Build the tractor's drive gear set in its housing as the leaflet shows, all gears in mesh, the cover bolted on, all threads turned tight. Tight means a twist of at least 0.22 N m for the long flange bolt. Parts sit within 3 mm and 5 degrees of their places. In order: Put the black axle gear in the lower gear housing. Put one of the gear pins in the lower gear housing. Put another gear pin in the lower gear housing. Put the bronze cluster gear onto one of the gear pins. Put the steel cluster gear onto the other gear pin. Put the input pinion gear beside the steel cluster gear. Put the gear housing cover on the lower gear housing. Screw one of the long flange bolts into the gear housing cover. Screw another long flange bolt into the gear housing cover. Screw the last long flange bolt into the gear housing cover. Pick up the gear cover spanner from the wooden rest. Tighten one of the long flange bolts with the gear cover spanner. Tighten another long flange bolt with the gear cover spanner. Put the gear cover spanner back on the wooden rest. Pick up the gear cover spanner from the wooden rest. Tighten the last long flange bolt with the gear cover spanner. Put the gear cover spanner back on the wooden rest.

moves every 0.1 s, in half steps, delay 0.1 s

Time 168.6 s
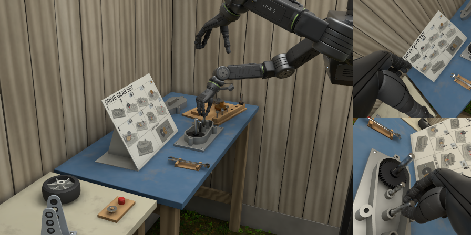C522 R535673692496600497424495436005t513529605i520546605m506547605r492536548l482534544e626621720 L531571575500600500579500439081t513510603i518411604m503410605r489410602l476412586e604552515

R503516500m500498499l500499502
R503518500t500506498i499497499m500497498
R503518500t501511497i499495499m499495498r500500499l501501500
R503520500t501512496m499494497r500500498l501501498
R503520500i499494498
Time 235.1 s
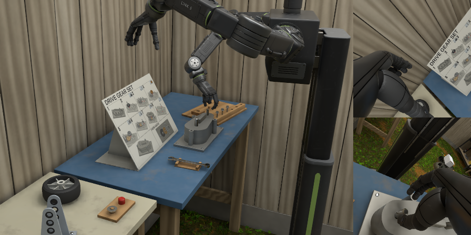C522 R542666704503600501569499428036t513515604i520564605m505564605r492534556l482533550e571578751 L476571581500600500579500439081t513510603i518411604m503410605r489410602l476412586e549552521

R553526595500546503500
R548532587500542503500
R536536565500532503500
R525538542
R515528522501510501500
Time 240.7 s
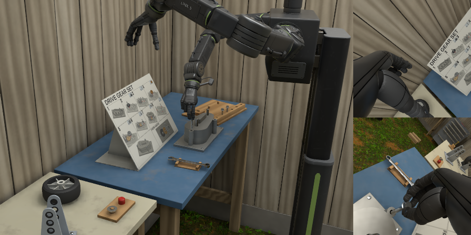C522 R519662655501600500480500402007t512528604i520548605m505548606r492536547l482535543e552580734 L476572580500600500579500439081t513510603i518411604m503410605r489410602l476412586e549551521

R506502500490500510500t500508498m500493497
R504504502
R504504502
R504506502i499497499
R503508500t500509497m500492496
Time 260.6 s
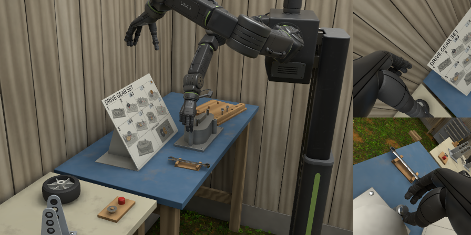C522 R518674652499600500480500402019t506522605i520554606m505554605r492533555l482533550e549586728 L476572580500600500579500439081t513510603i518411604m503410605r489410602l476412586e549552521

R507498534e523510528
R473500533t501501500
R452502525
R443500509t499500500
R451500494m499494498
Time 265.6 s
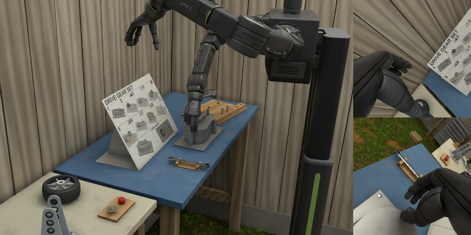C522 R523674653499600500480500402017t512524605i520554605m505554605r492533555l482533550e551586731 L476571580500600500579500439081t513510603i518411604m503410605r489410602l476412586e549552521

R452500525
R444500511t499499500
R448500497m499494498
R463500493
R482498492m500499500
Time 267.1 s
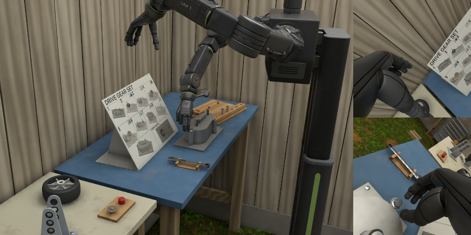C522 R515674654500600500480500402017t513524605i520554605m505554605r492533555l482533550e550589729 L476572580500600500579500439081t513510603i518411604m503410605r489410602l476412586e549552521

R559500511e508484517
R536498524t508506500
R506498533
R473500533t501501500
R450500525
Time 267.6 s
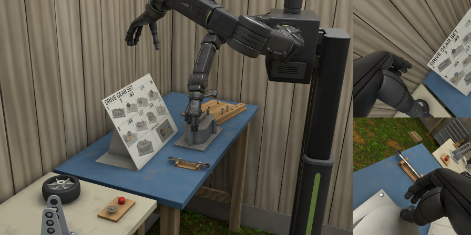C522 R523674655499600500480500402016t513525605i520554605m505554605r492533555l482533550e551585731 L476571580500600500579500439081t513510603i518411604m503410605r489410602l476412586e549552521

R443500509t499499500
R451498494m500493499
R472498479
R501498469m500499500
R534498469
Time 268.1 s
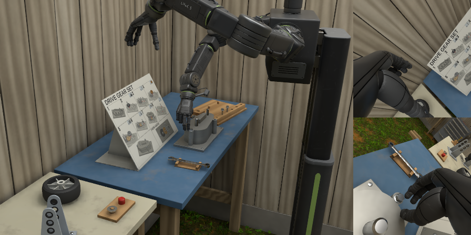C522 R514674656500600500480500402017t513524605i520554606m505553605r492533555l482533550e551588730 L476572580500600500579500439081t513510603i518411604m503410605r489410602l476412586e549552521

R556498475m500501500e496490498
R562498494
R558500509
R534498525t509505500
R504498534t503503500
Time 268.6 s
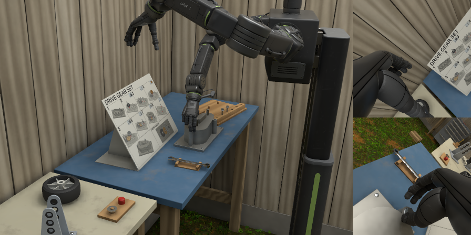C522 R522674653499600500480500402019t510522605i520554605m505554605r492533555l482533550e550586730 L476572580500600500579500439081t513510603i518411604m503410605r489410602l476412586e549552521

R473500533
R451500524
R443500509t499500500
R448500497m499493498
R463498493
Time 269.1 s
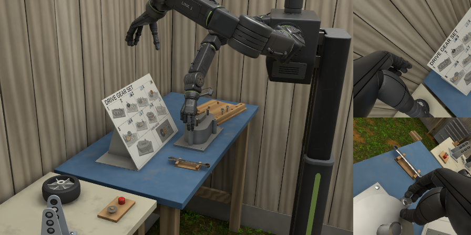C522 R519674657500600500480500402019t513525605i521556606m506558606r492533555l482533550e552587732 L476571580500600500579500439081t513510603i518411604m503410605r489410602l476412586e549552521

Rm500499500
Rm500501500
hold
hold
hold
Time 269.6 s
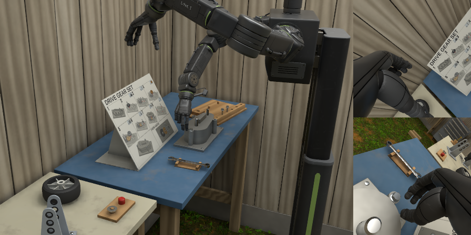C522 R513674656500600500480500402016t512525605i520554605m505554605r492533555l482533550e551589730 L476572580500600500579500439081t513510603i518411604m503410605r489410602l476412586e549552521

R501476501500502500500t500498500i500502500m500502500e496480501
R504450504500504500500t500492500i500508500m500508500e495458510
R515428513500506500500t500490500i500510500m500509500e502436523
R533422527500510500500
R558442547500514500500e540446561
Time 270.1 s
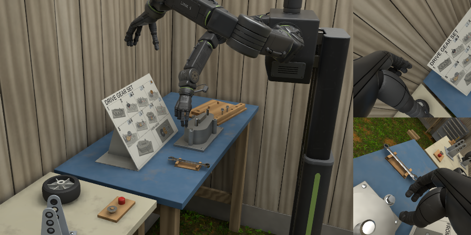C522 R513668656500600500478500402029t512519605i520560605m505561605r492533555l482533550e551583731 L476572580500600500579500439081t513510603i518411604m503410605r489410602l476412586e549552521

R578472566499516499500e564478574
R591496580499516499500
R596510586499516499500
R600516587500516500500
R602518586500516500500e619520575
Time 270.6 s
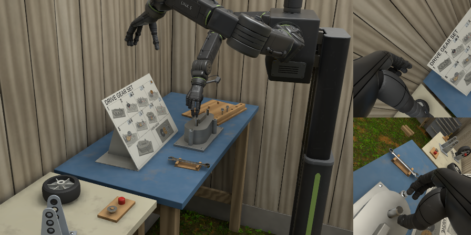C522 R527662669499600500468500405036t512515605i520564605m505564605r492533555l482533550e563577745 L476571580500600500579500439081t513510603i518411604m503410605r489410602l476412586e549551521

R600518584500516500500e628522567
R599520586500516497500e631514558
R593520591500514497500e634508547
R584520596500516497500e637500539
R570522604500516500500e629494527
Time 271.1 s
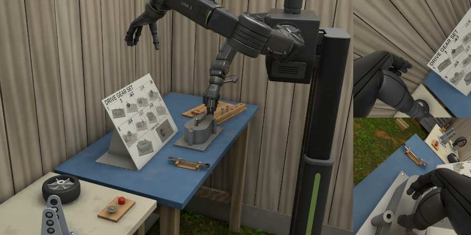C522 R546666686500600500458499409036t512515605i520564605m505564605r492533555l482533550e589581759 L476571580500600500579500439081t513510603i518411604m503410605r489410602l476412586e549552521

R555524612500516500500e614490517
R541524620500516500500e599486509
R529524626501516499500
R524524625501516499500
R521522622501514501500
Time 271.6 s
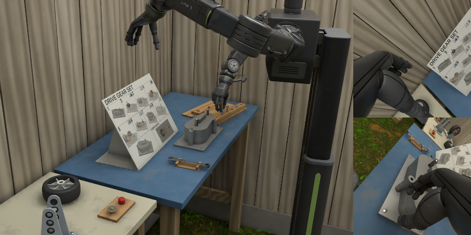C522 R556671708500600499448499414036t512515605i520564605m505564605r492533555l482533550e611579763 L476571581500600500579500439081t513510603i518411604m503410605r489410602l476412586e549551521

R519520614501512501500
R518518601501510501500
R514516583
R512512563
R506506538500502500500
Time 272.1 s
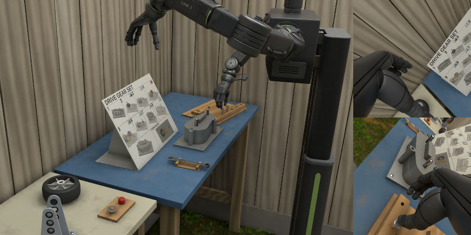C522 R560675730500600500441500419036t512515605i520564605m505564605r492533555l482533550e620577763 L476571581500600500579500439081t513510603i518411604m503410605r489410602l476412586e549551521

hold
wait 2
R503500500
hold
hold
R501506499t500505500i500497500m500498500
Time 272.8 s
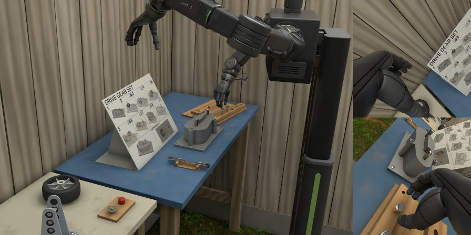C522 R561676735500600500441500419036t512515605i520564605m505564605r492533555l482533550e620577763 L476571581500600500579500439081t513510603i518411604m503410605r489410602l476412586e549551521

R503514497t500507500i500495500m500495500
R502520496t500507500i500495500
R502522496501500501500t500506500i500495500m500495500
R502520496t500505500i500495500m500495500
R503514497t500505500i500495500m500495500
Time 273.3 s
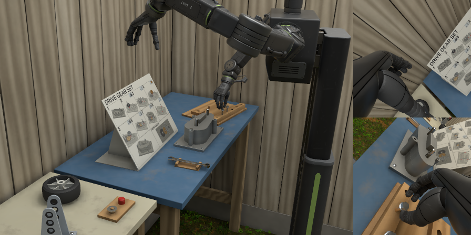C522 R561679735500600500441500419022t512523605i520558605m505558605r492533555l482533550e618578763 L476571581500600500579500439081t513510603i518411604m503410605r489410602l476412586e549551521

R503508500t500505500i500495500m500495500
R503504500t500505500i500495500m500495500
Rt500505500i500494500m500495500
R501500499m500495500
Rt500505498i500499499m500499499
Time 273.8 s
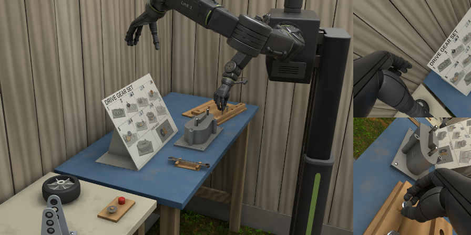C522 R561681735499600500441500419009t512528605i520550606m505551605r492533555l482533550e617579763 L476571581500600500579500439081t513510603i518411604m503410605r489410602l476412586e549551521

Rt501510496i499498498m500498498r500501498l500500498
Rt501512495i499497498m500497497r500500497
Rm499495497l501500498
Ri499495499m499494498r500500498l501500498
Rr500500498
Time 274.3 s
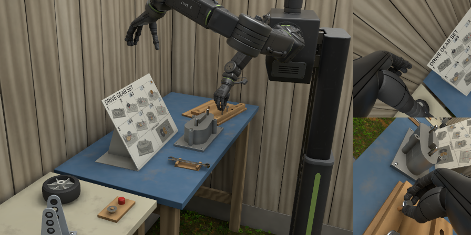C522 R561681735499600500441500419007t513531604i520550605m505552605r492534552l482533548e617579763 L476571581500600500579500439081t513510603i518411604m503410605r489410602l476412586e549551521

R503498497r500500498l500500498
R502498496
Rt500509497i499495498r500500498l500500498
hold
R501498499
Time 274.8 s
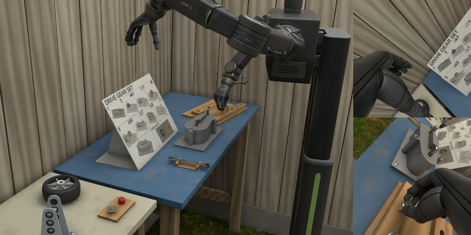C522 R561681734499600500441500419006t513531604i520549605m505551605r492533550l482533545e617579763 L476571581500600500579500439081t513510603i518411604m503410605r489410602l476412586e549551521

Rr499501499l500501498
hold
hold
R501472499r500501499l500501499
R500446494500496500500
R494432470500484500500
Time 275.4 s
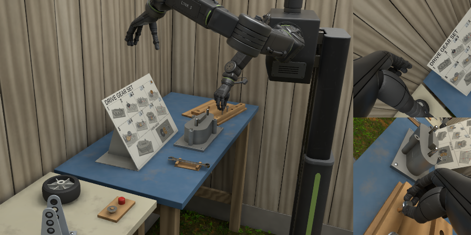C522 R561680734499600500441500419006t513531604i520549605m505551605r491535548l482534543e618578763 L476571581500600500579500439081t513510603i518411604m503410605r489410602l476412586e549551521

R487432439500470500500
R476440410501458499500
R471450390501452499500m500494497r500501499
R466456381500450500500e429512503
R468460377500448500500
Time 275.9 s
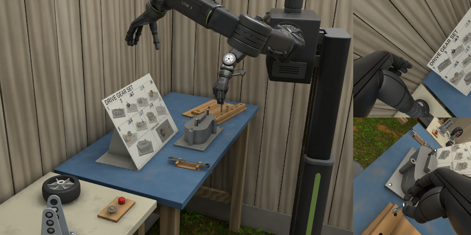C522 R557668722500600500458500409006t512531604i520549605m505551605r492535547l482535543e618576763 L476571581500600500579500439081t513510603i518411604m503410605r489410602l476412586e549551521

R468460377500448500500
R470462377500450500500
R472468384500454500500
R474478396499458501500
R480496420499470501500e410510477
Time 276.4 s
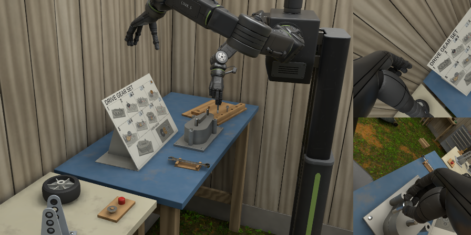C522 R551660698500600501491501400006t512531604i520549605m505551605r492536547l482535542e600579762 L476571581500600500579500439081t513510603i518411604m503410605r489410602l476412586e549552521

R488512443499480501500e430512478
R494516467e459512486
Re478508491
hold
hold
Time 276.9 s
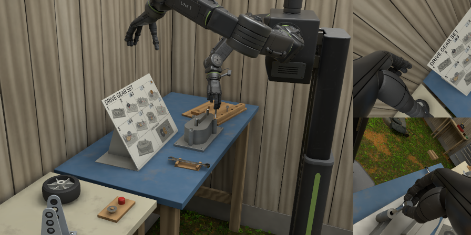C522 R547661687499600500505500400006t512531604i520549605m505551605r492536547l482535542e587582758 L476572580500600500579500439081t513510603i518411604m503410605r489410602l476412586e549552521

Rt499509497
hold
hold
hold
hold
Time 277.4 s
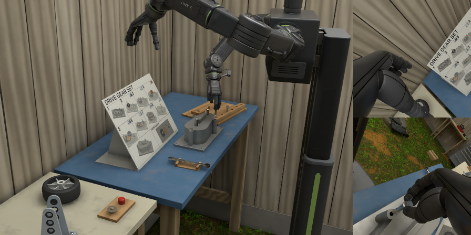C522 R547662687499600500505500400006t511531604i520549605m505551605r492536547l482535542e587582758 L476571580500600500579500439081t513510603i518411604m503410605r489410602l476412586e549551521

R503500503
hold
hold
hold
hold
R501500504496500501500
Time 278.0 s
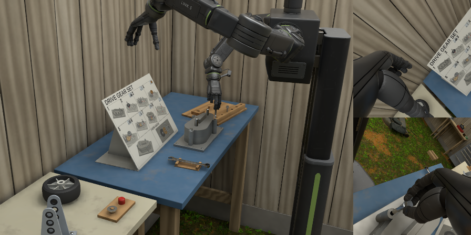C522 R547662687499600500505500400006t511531604i520549605m505551605r492536547l482535542e587582758 L476571581500600500579500439081t513510603i518411604m503410605r489410602l476412586e549551521

R501502507491500503500
R501504507490500504500t501509497i499497499m500493497
R503506506
R503506503
R503508500
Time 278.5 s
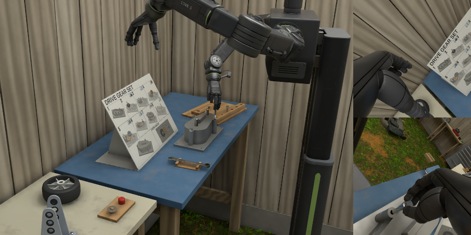C522 R547663688498600495505496400006t511531604i519549605m505551605r492536547l482535542e589582759 L476571581500600500579500439081t513510603i518411604m503410605r489410602l476412586e549551521

R503510500
R503512500
hold
hold
hold
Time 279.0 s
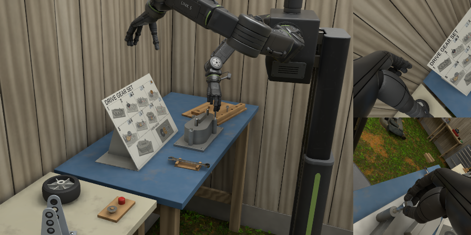C522 R547665688498600495505495400006t511531604i519549605m505551605r492536547l482535542e589583758 L476571581500600500579500439081t513510603i518411604m503410605r489410602l476412586e549551521

hold
R501508499
R501516499
R501522499
R503522500
R503524500
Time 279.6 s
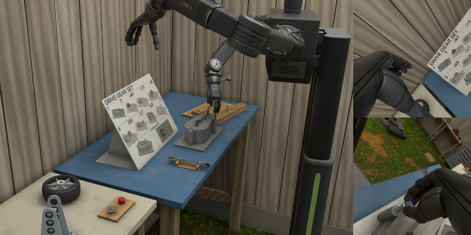C522 R547667688498600495505495400006t511531604i519549605m505551605r492536547l482535542e588585758 L476571581500600500579500439081t513510603i518411604m503410605r489410602l476412586e549551521

R503524500
R503524500
R501522501
R501518501
R500514500500500500500
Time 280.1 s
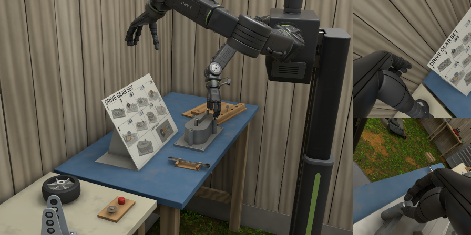C522 R547672688498600495505495400006t511531604i519549605m505551605r492536547l482535542e587587757 L476571581500600500579500439081t513510603i518411604m503410605r489410602l476412586e549551521

hold
Rt502509497m500493496
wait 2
Rt501504499i500498499m500496498
R503498500t499500500i500499500m500500501
R506498500t500499500i500501500m500501500
R511498500501500499500t500498500i500502500m500502500
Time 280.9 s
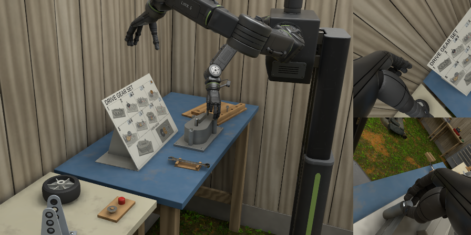C522 R547673688498600495505495400007t512531604i520550605m505551605r492536547l482535542e586588757 L476571580500600500579500439081t513510603i518411604m503410605r489410602l476412586e549551521

R528498498506500497500t500498500i500503500m500502500
R540496499510500496500i500502500m500501500
R527496508
R498496518t500498500r500500501l500500501
R467498517t501497500i500501500r500499503l500499503e480496494
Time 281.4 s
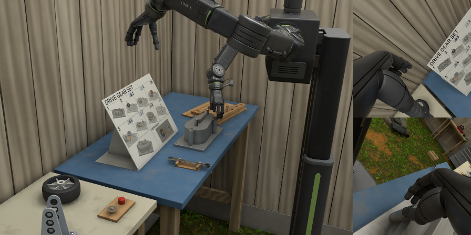C522 R551673688499600498505498400012t512528604i520553605m505554605r492536547l482535542e588587757 L476571581500600500579500439081t513510603i518411604m503410605r489410602l476412586e549551521

R447500508m501500500r500498506l500498505e462500486
R441500492
R451502480m499493498l501499503
R476500471m499494498
R508500468i499495499m500499499
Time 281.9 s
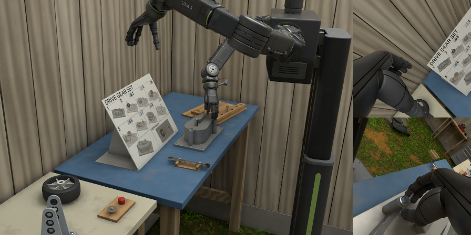C522 R544673689500600500506500400018t512526604i521557606m505555605r492534553l482533548e582587755 L476571580500600500579500439081t513510603i518411604m503410605r489410602l476412586e549552521

R540498476i500499500m500501500r500500501l500500501
R561498489t500499501r500500502
R562498508l500500501
R553500522t505502500l500500501
R526500531t508506499
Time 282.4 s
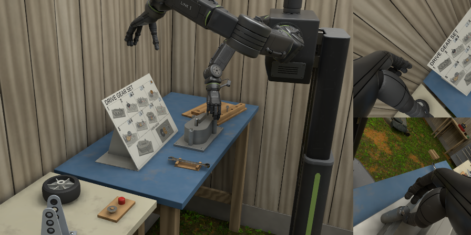C522 R549673685499600500505500400021t507520605i520553605m505554605r492534554l482533549e583587756 L476572580500600500579500439081t513510603i518411604m503410605r489410602l476412586e549552521

R493500534t503502499
R462500524t501500500
R444500511t499499500r500500501
R439498491e454504480
R450500478m499493498
